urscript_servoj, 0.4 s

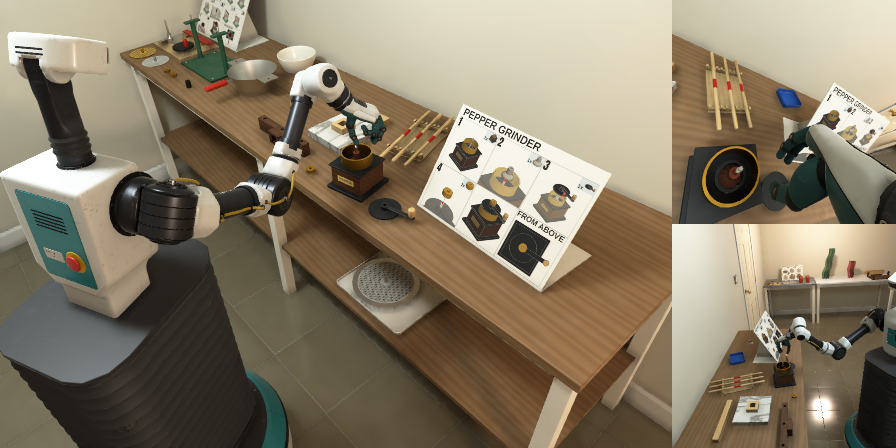R joints 64 3 76 -28 -106 39, 633 -339 185, 0 0 -100, 57 -82 0, 32, tips 15 24 124, 24 70 126, 7 70 126, -10 40 66, -22 38 59. Torso joints 233. Base. Camera -468 -807 909, 67 36 -65, 41 -91 -7
servoj([1.1131, 0.0573, 1.3342, -0.4927, -1.8500, 0.6763])
rq_move(171)
set_thumb([0.015, 0.024, 0.124])
set_index([0.024, 0.070, 0.126])
set_middle([0.007, 0.070, 0.126])
set_ring([-0.010, 0.040, 0.066])
set_little([-0.022, 0.038, 0.059])
set_torso([0.233])
set_base([0.000, 0.000, 0.0000])

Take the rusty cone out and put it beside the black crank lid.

servoj([1.2211, -0.0241, 1.0691, -0.6672, -1.8704, 0.9963])
rq_move(170)
set_thumb([0.015, 0.023, 0.125])
set_middle([0.007, 0.071, 0.125])
set_little([-0.021, 0.038, 0.059])
set_base([0.000, 0.000, 0.0004])
